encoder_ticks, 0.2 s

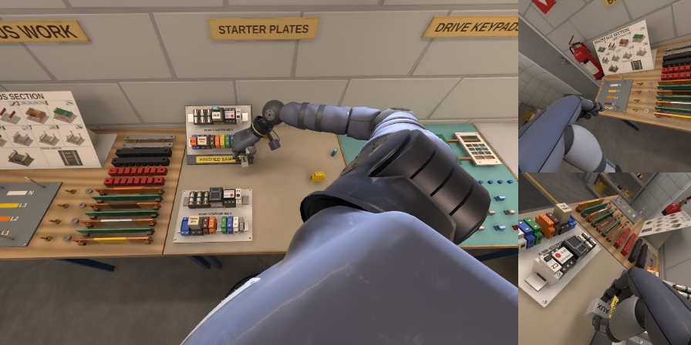R joints 16 62 -35 96 87 -49 -47, 464 -322 106, 1 0 -100, 56 83 0, 9, tips 15 30 124, 16 63 126, 7 45 63, -10 43 56, -22 41 51. L joints 43 60 -11 118 62 -101 30, 494 358 431, 0 0 -100, -100 0 0, 96, tips 15 12 123, 21 -106 124, 4 -106 125, -13 -107 122, -28 -104 102. Torso joints 910. Base. Head -44 57. Camera 100 -48 728, 39 -37 -84, -69 -72 0
2227,2756,1652,3143,3043,1495,1517,9,15,30,124,16,63,126,7,45,63,-10,43,56,-22,41,51,2540,2731,1928,3387,2753,901,2385,96,15,12,123,21,-106,124,4,-106,125,-13,-107,122,-28,-104,102,910,0,0,2048,1547,2702

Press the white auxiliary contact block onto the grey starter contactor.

2261,2730,1638,3132,3070,1429,1424,0,17,47,119,18,45,119,7,45,63,-10,43,56,-21,41,51,2540,2732,1928,3387,2753,901,2385,96,15,12,123,21,-106,124,4,-106,125,-13,-107,122,-28,-104,102,910,0,0,2048,1548,2702
